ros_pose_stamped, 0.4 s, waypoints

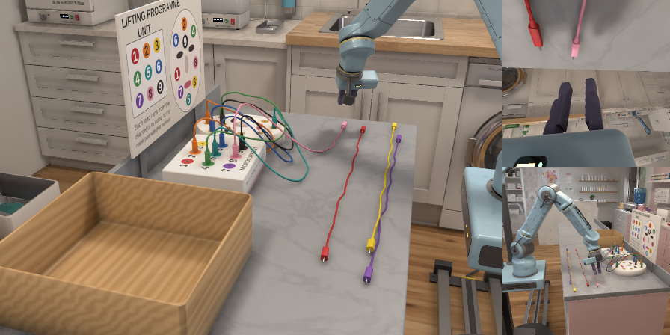R 505 -246 86, 17 -39 -91, 92 39 0, 20. Base. Camera 341 1142 554, 26 -86 -44, -96 -29 0
pose: {position: {x: 0.5052, y: -0.2465, z: 0.0863}, orientation: {x: 0.540, y: 0.813, z: -0.118, w: 0.181}}
gripper: {position: 0.0199}
base: {forward: 0.0000, left: 0.0000, turn_left: 0.000}

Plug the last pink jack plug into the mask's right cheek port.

pose: {position: {x: 0.5063, y: -0.2510, z: 0.0343}, orientation: {x: 0.688, y: 0.659, z: -0.218, w: 0.210}}
